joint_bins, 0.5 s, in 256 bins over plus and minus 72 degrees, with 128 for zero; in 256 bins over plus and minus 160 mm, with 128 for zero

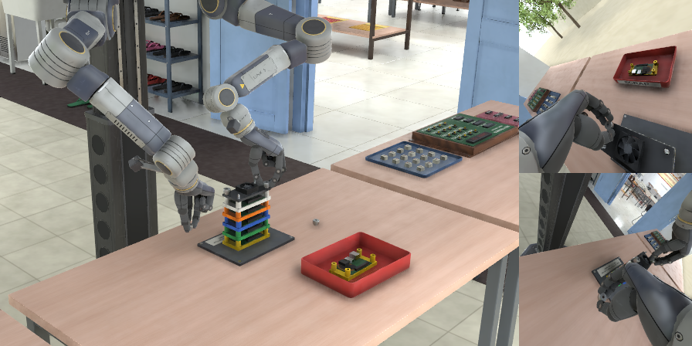R joints 45 83 -132 79 -41 52 67, 387 -191 918, 0 0 -100, -46 89 0, 9, tips 15 34 124, 24 58 125, 7 57 125, -10 43 56, -22 42 51. L joints 5 74 -115 95 49 -98 147, 407 48 962, 1 0 -100, -68 -73 0, 12, tips 15 -30 124, 24 -57 126, 7 -57 125, -10 -40 66, -22 -39 59. Torso joints 733. Base. Camera 1613 -1261 1686, -64 68 -37, 72 69 1

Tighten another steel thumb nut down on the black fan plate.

128 128 128 128 128 128 128 0 128 128 128 128 128 128 128 128 128 128 128 128 128 128 128 140 142 107 148 104 162 98 0 129 120 126 127 129 127 127 129 127 128 128 125 129 128 125 128 128 128 128
